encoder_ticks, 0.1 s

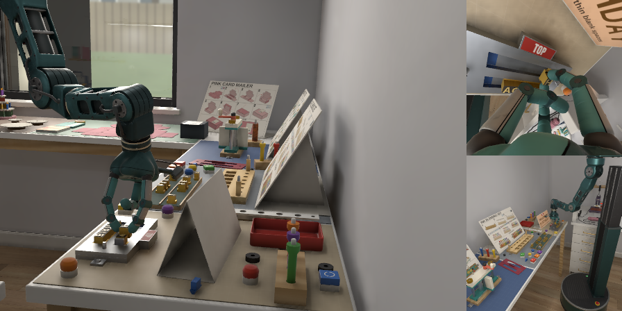R joints 52 21 74 14 -102 64, 324 -357 46, -17 -38 -91, -36 -84 42, 26, tips 0 30 107, 14 8 154, -15 9 155. Torso joints 831. Base. Camera 282 -1251 372, 27 94 -20, 96 -27 4
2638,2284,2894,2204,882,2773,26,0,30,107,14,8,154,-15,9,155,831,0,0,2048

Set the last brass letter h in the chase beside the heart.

2637,2294,2871,2206,890,2790,11,0,30,106,0,0,147,-4,3,150,831,0,0,2048
